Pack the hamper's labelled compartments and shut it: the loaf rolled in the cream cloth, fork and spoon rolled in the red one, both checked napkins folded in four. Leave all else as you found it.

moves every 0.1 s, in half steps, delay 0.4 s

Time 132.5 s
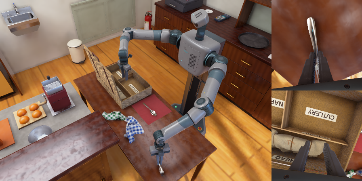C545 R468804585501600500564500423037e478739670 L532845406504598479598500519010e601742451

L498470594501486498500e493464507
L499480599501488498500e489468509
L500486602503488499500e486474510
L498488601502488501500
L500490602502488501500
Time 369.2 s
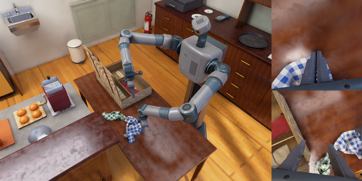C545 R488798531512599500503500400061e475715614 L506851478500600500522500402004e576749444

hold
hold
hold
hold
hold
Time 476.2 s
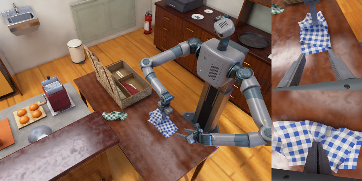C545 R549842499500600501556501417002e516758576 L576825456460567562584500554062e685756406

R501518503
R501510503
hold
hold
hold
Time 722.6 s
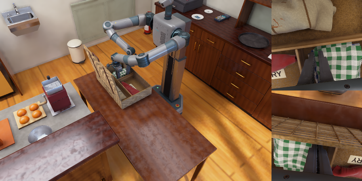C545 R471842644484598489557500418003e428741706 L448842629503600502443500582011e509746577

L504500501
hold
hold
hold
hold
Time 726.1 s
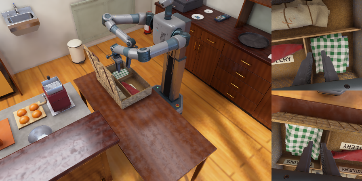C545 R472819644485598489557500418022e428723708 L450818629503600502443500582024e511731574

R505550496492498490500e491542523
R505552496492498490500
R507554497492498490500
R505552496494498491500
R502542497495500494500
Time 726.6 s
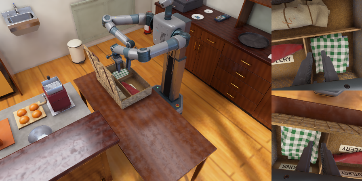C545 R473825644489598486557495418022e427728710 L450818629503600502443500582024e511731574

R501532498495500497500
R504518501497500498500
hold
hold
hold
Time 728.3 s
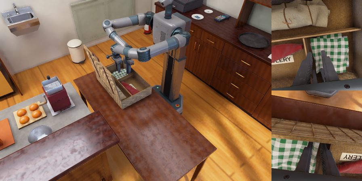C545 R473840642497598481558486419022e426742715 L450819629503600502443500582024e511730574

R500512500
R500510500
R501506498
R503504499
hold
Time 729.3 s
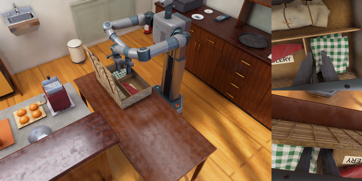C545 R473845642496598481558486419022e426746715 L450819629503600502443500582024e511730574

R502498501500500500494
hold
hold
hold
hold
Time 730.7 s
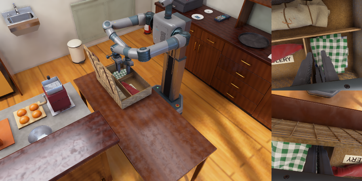C545 R472843643496598482558488419004e426745715 L450819629503600502443500582024e511730574

R490472510505502503500
R489472512504502505500
R488472514504500505500
R488474514504500505500
R491478513
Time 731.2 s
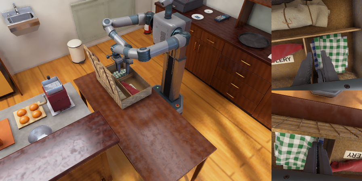C545 R470837644493599484557491419003e426739715 L450819629503600502443500582024e511730574

R493484510
hold
hold
hold
hold
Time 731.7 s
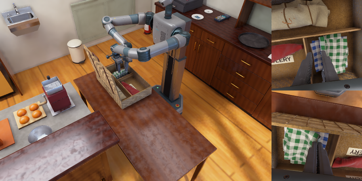C545 R467832647490599487557494418003e425734717 L450819629503600502443500582024e511730574

R498492506502500501500 L505488493500496500500
R494484513 L506478487500492500503
R486476520503500502500 L506464480500484500500
R481470524505502503500 L508454474502480501500
R479464524505502503500e499464523 L512448469502476501500
R479460524505502503500 L513448467500474500503
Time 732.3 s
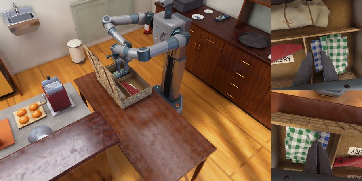C545 R466831648490599487557495418003e425733718 L450818629503600502442500581024e511730574

R479456520505500503500 L514448466500474500500
R479456520505500503500 L514450466500472500503
R479454517 L514452461501468498500
R478452514 L516454463504464498503
R476448510 L517456461504462498500
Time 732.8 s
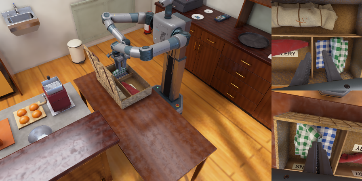C545 R462824653488599490557498418003e425727723 L452808623502600503430500571030e515724569

R474446506503500499500 L519456462504460498503
R475444505e505460525 L520458460504460498500
R477442501e506460519 L522458462504460498500
R482442497e506464516 L523460463507460497500
R486442495e506468512 L526462467507460497500
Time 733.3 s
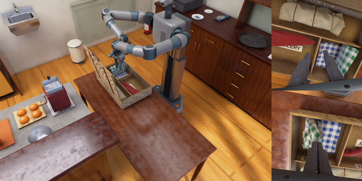C545 R457814656487599491557500418003e425719730 L454799615502600505414499551039e521718563

R488444492e506468509 L529464469507458497500
R491442492e506468509 L532464468507460500500
R491442492e507470505 L535464471508460498500
R494442491e507470505 L538466473508460498500
R494440491e508470503 L539466476508460498500
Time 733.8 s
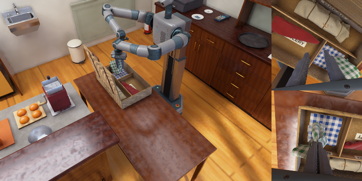C545 R452802656488599492557500418003e426711734 L458790607502600510403499524039e528714556

R496442492e508470503 L539466478508460498500
R497440493e509470501 L539468478507462500500
R500438493e509470501 L540470481507466500500
R501438491e509470497 L541470482508468503500
R503438492501500498500e509470497 L542472485508470503500
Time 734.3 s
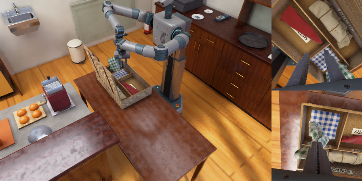C545 R450790654488599492557500418003e428704736 L466783601498599515400499493039e539710549

R504438491 L543472486508472503500
R504440491 L544474489506472502500
R506450492 L537478492504476501500
R505462493 L529484496504482501500
R504478498
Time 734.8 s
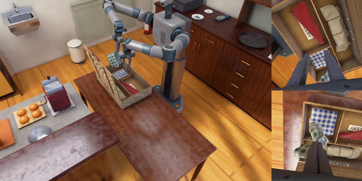C545 R449777652488599492557500418003e430697737 L474777597492598520405499469039e552706542

hold
hold
hold
hold
hold
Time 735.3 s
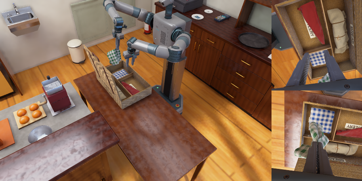C545 R450769650489599493557500418003e432693736 L480774595489597522410499455039e561705538

hold
R501498503
hold
hold
hold
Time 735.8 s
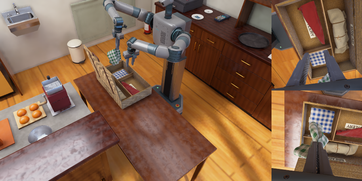C545 R450769650489599493557500418003e432692736 L480774595489597522410500455039e561705538

hold
hold
hold
B500502500
B500507500
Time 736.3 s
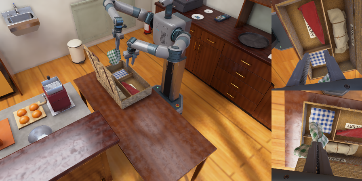C545 R450769651489599493557500418003e432692736 L480774595489597522410500455039e561705538

B500514500
B500522500
B500530500
B500537500
B501543500
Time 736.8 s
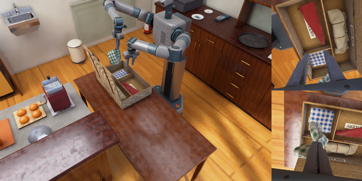C545 R450769650489599492557500418003e433692735 L480774595489597522410500455039e562705537

B501549500
R502498501 B500554500
B500558500
B501562500
B501566501
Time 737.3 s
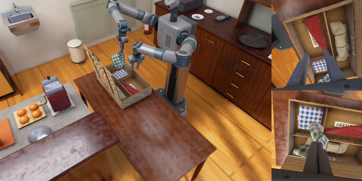C545 R460769635489599492557500418003e442692721 L490774580489597522410500455039e572705523

B500569501
B500571500
B501571500
B501571500
B500570500
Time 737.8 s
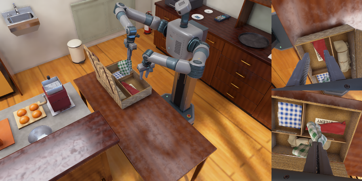C545 R480769605489599492557500418003e461692694 L510774550489597522411500455039e590705496

B500569500
B501566501
B501563501
B500559500
B500554500
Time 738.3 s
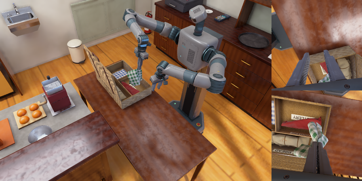C545 R502769573489599493557500418003e483692662 L533774518489597522411500455039e612705464

B500549500
B500543500
B500537500
B501530501
B501522500
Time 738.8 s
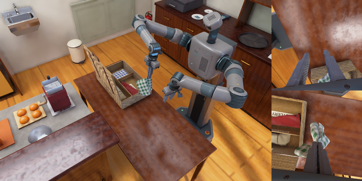C545 R521768545489599493557501418003e501692633 L551774490489597522411500455039e631705436

B500515500
B500508500
hold
hold
hold
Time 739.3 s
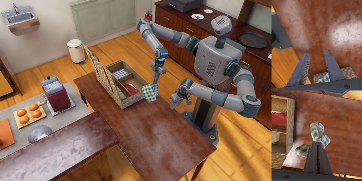C545 R530768531488599493557501418003e512692618 L561774476489597522411500455039e642705420

hold
hold
hold
hold
hold
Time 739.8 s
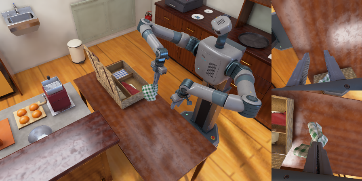C545 R530769531489599492557500418003e513692616 L561774476489597522411500455039e643705419

hold
hold
hold
hold
hold
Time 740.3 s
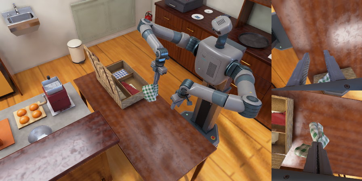C545 R531769530489599493557500418003e513692616 L561774475489597522411500455039e643705419

hold
hold
hold
hold
hold
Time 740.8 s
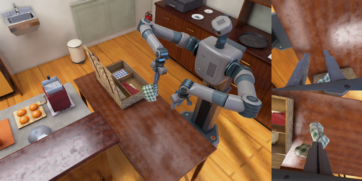C545 R531769530489599493557500418003e513692616 L561774475489597522411500455039e643705419

R500502490 L502498497
R493508478 L504500491500502500500
R487516462 L504502483
R482522451501500498500 L506504477498504499500
R481526446 L504506476498504499500
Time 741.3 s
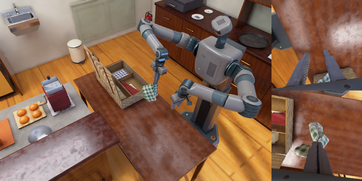C545 R531769530489599493557500418003e513692616 L561774475489597522411500455039e643705419

R480528445 L504508476498504499500
R481530446500500500500 L503508478498504499500
R480532448 L503510478498506499500
R480534448500500500500 L501510477
R479536449e500524447 L501512477497504501500
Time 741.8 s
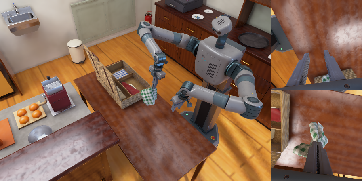C545 R527773521490599493557500418003e512695608 L562775471490597522410500457039e644706418

R478536451499500497500e501526450 L500514476497504501500
R478538451 L499514477497506501500
R479538454 L499514477500506500500
R477540455500500500500 L498516479500508500500
R476540457500500500500 L498518479498508499500
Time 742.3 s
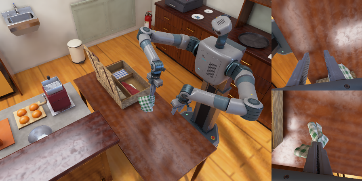C545 R522780510491599494557500418003e511700597 L562777466491597521408500460039e645708417

R476542457501500498500 L496520481498508499500
R478544458501500498500 L495522482498506499500
R478548461 L494524481497506501500
R481550468501500498500 L489528480497508501500
R485556475e506538460 L486532481497510501500
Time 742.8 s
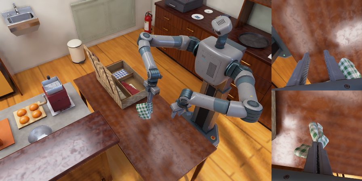C545 R517789499492600495557500418003e512706587 L561781461492598521406500465039e646711416

R498558489 L480538484497512501500
R512558504 L472542488496514499500
R525554517 L469544496494518498500
R533552526 L468542500494518498500
R537548531 L473538503493516500500
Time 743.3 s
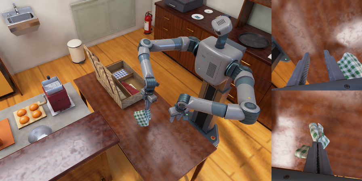C545 R513800491494600496557500418003e513714578 L559787456494598520404500471039e644714416

R542546531 L478534507494514501500
R543546532 L483528510496514499500
R544544531 L485524511497514501500
R544542531501500498500e497516505 L485522511497514501500
R543542532 L485520511497514501500
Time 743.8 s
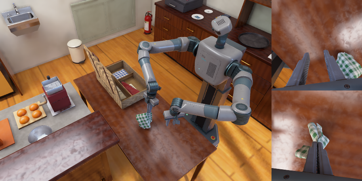C545 R518812495494600496557500418003e512720579 L552797455497599517401500483039e636719418

R545542533 L484522513496514499500
R545542533 L484522513496514499500
R545542533 L481524516494516501500
R543542532 L480524515496518502500
R544542531 L479524517496518502500
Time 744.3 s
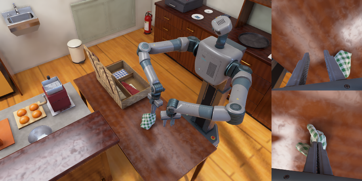C545 R528822501494600496557500418003e510724581 L548802457499599515400500493039e630722421

R547540530 L478524518497518501500
R546540532e501522496 L478524521496518499500
R548540533e501524496 L480526525494520501500
R547538535 L481526528496522502500
R549538534 L480528532496524502500
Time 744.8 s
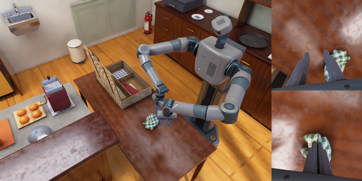C545 R537831508494600496557500418003e510729582 L544808460501599512400500506039e624725424

R549536534 L479528534496526502500
R548536533 L478528536496526502500
R540528527 L481524531496522502500e463510528
R531520522 L486518524497518501500e471506524
R520510514 L493510514e483508515
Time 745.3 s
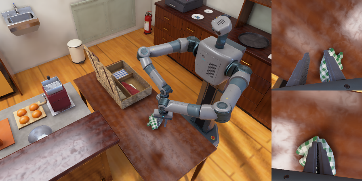C545 R547840514494600496557500418003e510734581 L539814465502600509402500522039e617728429

Le489508509
hold
R502500501
hold
hold
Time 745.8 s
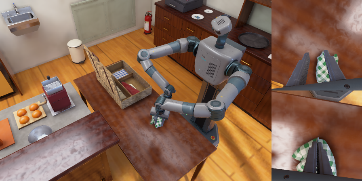C545 R553845519495600496557500418003e510739581 L536818470503600507406500535039e610730434

hold
R505502503499500502519
R507506505
hold
hold
hold
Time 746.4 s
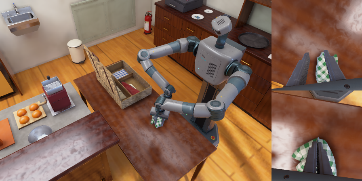C545 R554846519495600496557500418003e510740581 L535819470503600507406500535039e610730434

hold
R503486502500500500504 L502498497500498500513
R504472505500500500509 L504498491500496500532
R501452506500498500500 L505498486500492500500
R500442507501492498503e494452508 L505498486500490500507
R493436507501480498500 L504498491499490502500
